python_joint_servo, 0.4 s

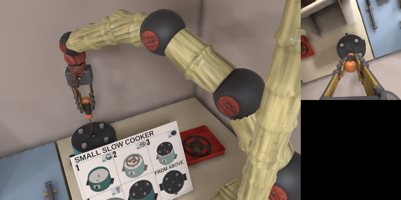R joints -22 37 18 59 -2 65 46, 728 274 305, 3 -2 -100, 39 92 -1, 31. Torso joints 273. Base. Camera -181 456 976, 71 -37 -59, -48 -87 -4
arm.servo_j([-0.384, 0.650, 0.307, 1.031, -0.036, 1.130, 0.804])
arm.gripper.move(0.031)
torso.move(0.273)
base.move(0.000, 0.000, 0.000)

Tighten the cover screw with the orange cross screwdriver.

arm.servo_j([-0.370, 0.631, 0.314, 1.051, -0.002, 1.100, -0.156])
arm.gripper.move(0.021)
